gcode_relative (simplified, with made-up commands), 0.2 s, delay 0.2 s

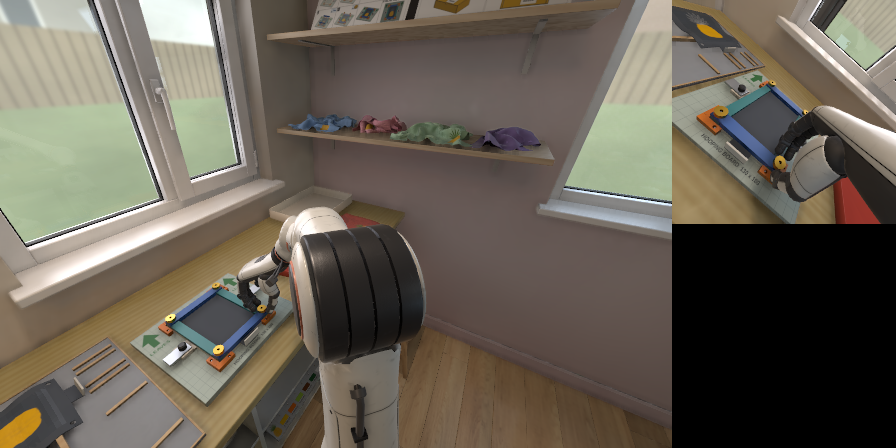R 562 -119 866, -2 1 -100, 89 46 -1, 28, tips 21 42 176, 34 91 177, 9 92 178, -14 58 89, -31 57 80. Base. Camera 8 94 1452, 64 -59 -49, -68 -73 0

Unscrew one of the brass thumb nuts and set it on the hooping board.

G91 G1 X-0.5 Y0.0 Z0.2 A0.2 B0.1 C-10.4 S29.3
M100 (ring) 0.0 0.1 1.0
